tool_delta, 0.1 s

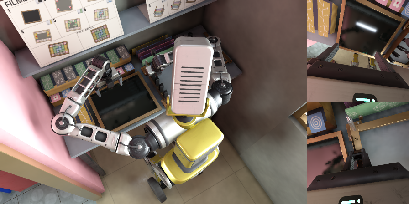R -17 1148 789, -18 93 31, 88 1 47, 21. L -229 996 591, 0 100 0, 83 0 56, 110. Base. Camera 2049, -1 89 46, 100 1 0

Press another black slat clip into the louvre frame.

R497500507500500500479 L500500500 B500500500
